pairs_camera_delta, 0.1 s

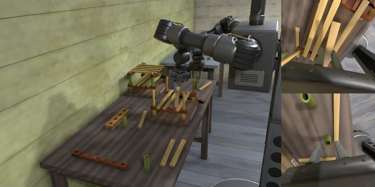R 432 -124 1935, 6 93 37, 88 12 -45, 44. L 224 -15 1514, -5 92 38, 99 11 -13, 21. Base. Camera 715, -6 -93 -37

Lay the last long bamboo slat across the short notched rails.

R: position x=+0 y=+0 z=-1 rotation rx=+0.1 ry=+0.0 rz=-0.1 | L: position x=+16 y=-15 z=+49 rotation rx=+1.0 ry=+5.7 rz=+3.0 grip=-21 | base forward=+0 left=+0 turn_left=+0.0
